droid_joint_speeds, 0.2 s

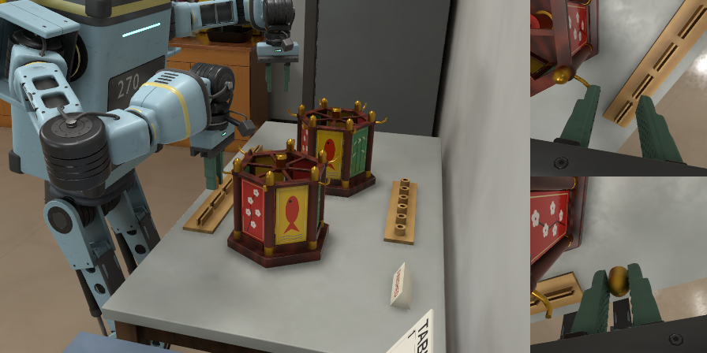R joints 80 46 -73 124 80 -100 78, 357 -188 211, 0 -1 -100, -5 -100 1, 19. L joints 99 69 -82 127 94 -96 -10, 347 305 282, 1 0 -100, -93 -36 -1, 36. Torso joints 508. Base. Camera 765 -1131 690, -27 87 -42, 95 30 0

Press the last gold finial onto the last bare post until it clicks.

[0.68, -0.58, -0.19, -0.20, 0.50, -0.09, 0.50, 1.00, 0.00, 0.90, 0.05, 0.15, 0.03, 0.00, -0.09, 0.67, -0.002, 0.000, 0.000, 0.00]
